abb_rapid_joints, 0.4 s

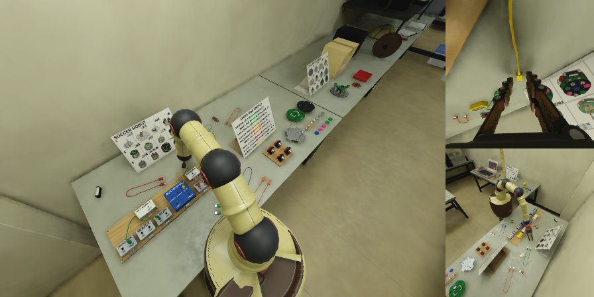R joints 10 56 26 80 31 -22 1, 758 -184 46, 55 -30 -78, 65 74 17, 31. Torso joints 360. Base. Camera 35 138 1084, 44 -42 -80, -69 -72 0
MoveAbsJ [10.1,55.9,25.8,80.2,31.2,-22.3,1.5], vmax, fine, tool0;
g_MoveTo 30.8;
Set_torso [359.7];
Set_base [0.0,0.0,0.0];

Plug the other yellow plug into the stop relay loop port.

MoveAbsJ [10.3,57.3,25.8,78.8,30.1,-22.1,1.8], vmax, fine, tool0;
Set_base [0.1,-0.1,0.0];
